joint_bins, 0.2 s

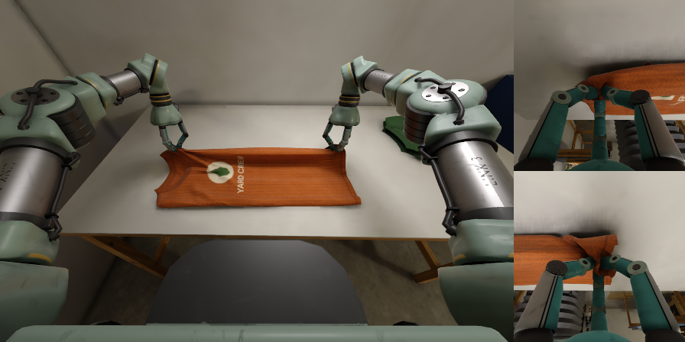R joints 100 22 -120 39 -101 122 -89, 596 -293 877, -31 0 -95, -48 -86 15, 4, tips 0 -12 144, 8 3 142, -8 3 143. L joints 98 28 -106 49 -115 124 -84, 590 298 885, -26 0 -96, 48 -87 -13, 3, tips 0 11 144, 8 -5 143, -8 -4 143. Torso joints 266. Base. Head 0 48. Camera 106 0 1300, 67 0 -75, 0 -100 0

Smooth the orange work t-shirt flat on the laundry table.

127 125 128 121 128 128 124 12 128 128 128 128 128 128 128 128 128 128 125 128 122 128 127 125 15 128 128 128 128 128 128 128 128 128 128 128 128 128 128 128
